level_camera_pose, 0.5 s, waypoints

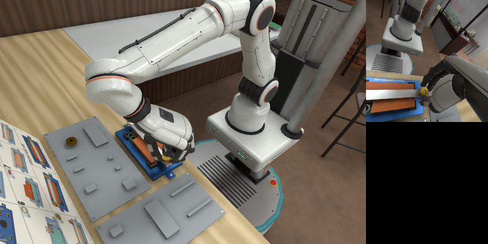R 22 547 462, 2 100 0, 99 -2 16, 22, tips 20 43 177, 34 86 178, 8 85 178, -15 61 79, -31 59 72. Base. Camera 616, 8 67 74, 99 -12 0
R506637365502600500599498516022t500500500i500500500m500500500r500500500l500500500 B500500500

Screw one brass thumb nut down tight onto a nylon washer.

R506637365501600501571498571031t499495499i500505500m500505500l501500501
